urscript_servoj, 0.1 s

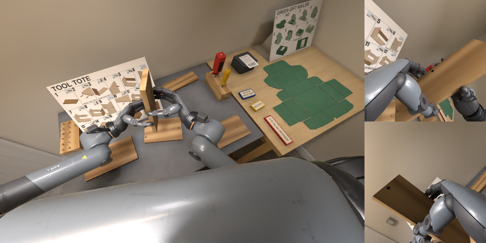R joints -19 25 -45 134 4 -12 93, 403 47 308, 14 99 3, 99 -14 -2, 74, tips 16 5 124, 28 94 125, 6 95 124, -17 96 121. L joints 5 71 -57 124 33 25 96, 406 68 239, -15 -99 -2, -99 15 1, 80, tips 17 0 123, 28 -97 125, 6 -97 125, -17 -97 121. Torso joints 844. Base. Head -9 62. Camera 113 -10 699, 46 -7 -89, -16 -99 0
servoj([-0.3374, 0.4432, -0.7769, 2.3313, 0.0707, -0.2014, 1.6174]) # right
rq_move(59) # right
set_thumb([0.016, 0.005, 0.124]) # right
set_index([0.028, 0.094, 0.125]) # right
set_middle([0.006, 0.095, 0.124]) # right
set_ring([-0.017, 0.096, 0.121]) # right
servoj([0.0943, 1.2424, -1.0007, 2.1593, 0.5833, 0.4420, 1.6781]) # left
rq_move(42) # left
set_thumb([0.017, 0.000, 0.123]) # left
set_index([0.028, -0.097, 0.125]) # left
set_middle([0.006, -0.097, 0.125]) # left
set_ring([-0.017, -0.097, 0.121]) # left
set_torso([0.844])
set_base([0.000, 0.000, 0.0000])
set_head([-0.1592, 1.0893])

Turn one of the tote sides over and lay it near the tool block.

servoj([-0.3379, 0.4423, -0.7771, 2.3327, 0.0700, -0.2009, 1.6173]) # right
rq_move(99) # right
set_thumb([0.020, 0.042, 0.118]) # right
set_index([0.026, 0.075, 0.126]) # right
set_middle([0.006, 0.082, 0.124]) # right
set_ring([-0.017, 0.091, 0.121]) # right
servoj([0.0932, 1.2422, -1.0007, 2.1592, 0.5832, 0.4418, 1.6774]) # left
rq_move(0) # left
set_thumb([0.017, 0.012, 0.122]) # left
set_index([0.029, -0.103, 0.125]) # left
set_middle([0.006, -0.107, 0.125]) # left
set_ring([-0.018, -0.103, 0.121]) # left
set_base([0.000, 0.000, 0.0001])
